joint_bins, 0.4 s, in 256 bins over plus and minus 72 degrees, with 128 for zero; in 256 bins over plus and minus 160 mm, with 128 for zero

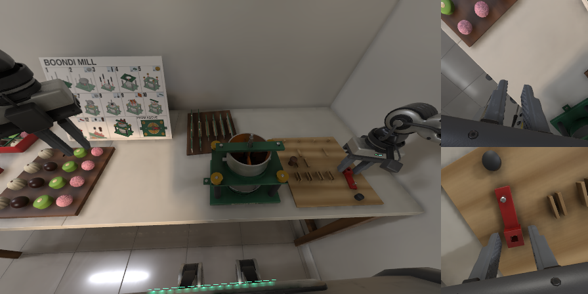R joints 94 85 -112 104 -94 73 33, 359 -447 878, 0 0 -100, 24 97 0, 38. L joints 126 72 -111 124 -74 95 -94, 341 290 1061, 1 0 -100, 57 -82 0, 20. Torso joints 425. Base. Camera 118 -5 1295, 66 -4 -75, -6 -100 0

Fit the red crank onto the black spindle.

127 127 127 127 128 126 128 0 128 128 128 128 128 128 128 47 128 128 128 128
